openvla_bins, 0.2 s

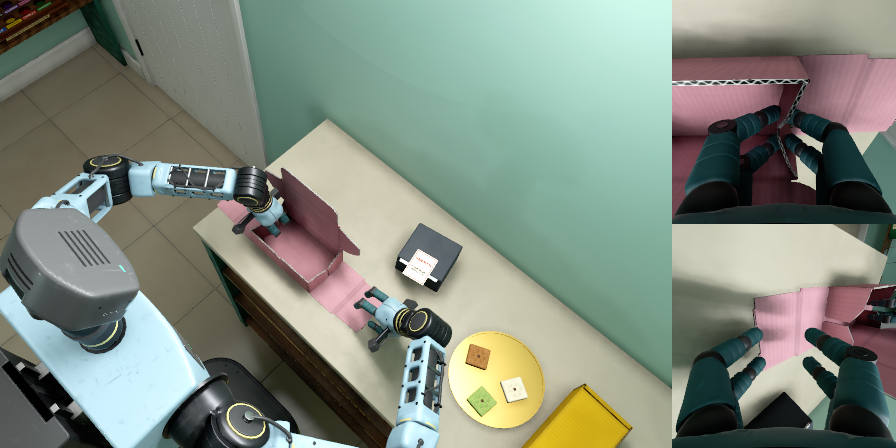R 81 199 1278, -47 -4 88, -56 -76 -33, 43, tips 19 -30 131, 19 29 131, -19 30 132, -19 -30 132. L -156 -5 1384, 12 34 93, -71 -63 32, 0, tips 17 3 128, 19 -9 127, -19 -6 130, -19 7 130. Base. Camera 1270, 1 -46 -89

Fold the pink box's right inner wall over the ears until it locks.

128 133 137 128 128 128 98 128 128 128 128 128 128 128 128 128 128 128 128 128 129 129 128 128 128 0 128 128 128 128 128 128 128 128 128 128 128 128 128 128 128
